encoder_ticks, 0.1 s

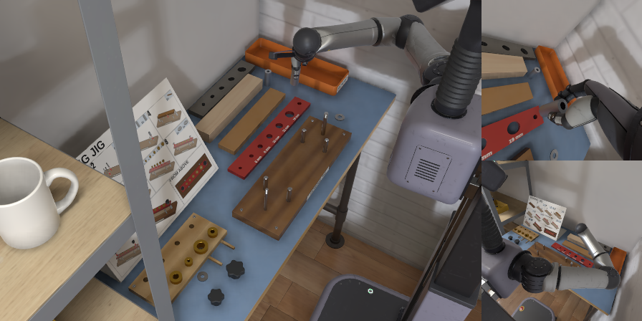R joints 71 62 109 114 48 110 -71, 480 -278 148, 1 0 -100, 38 -92 0, 18, tips 13 24 104, 20 55 105, 6 54 105, -8 35 49. Torso joints 808. Base. Camera 54 883 1113, 31 -60 -74, -88 -47 0
2857,2758,3289,3340,2592,3299,1242,18,13,24,104,20,55,105,6,54,105,-8,35,49,808,0,0,2048

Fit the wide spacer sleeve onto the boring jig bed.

2991,2768,3151,3440,2693,3356,1412,3,12,31,103,20,52,104,6,50,104,-8,36,48,807,0,0,2048
